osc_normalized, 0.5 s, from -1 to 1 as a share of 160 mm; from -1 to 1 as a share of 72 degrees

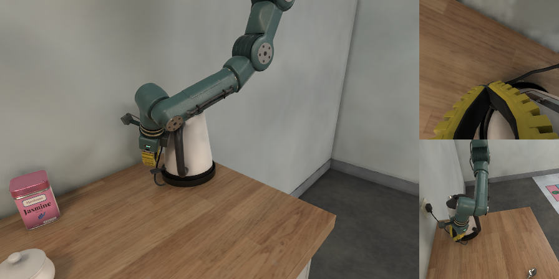R 299 -205 68, -10 -41 -91, -77 -55 33, 0. Base. Camera 629 408 422, -63 -67 -40, -71 70 -4

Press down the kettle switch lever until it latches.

[-0.023, -0.001, -0.191, 0.000, 0.000, 0.000, 0.98, 0.000, 0.000, 0.000]
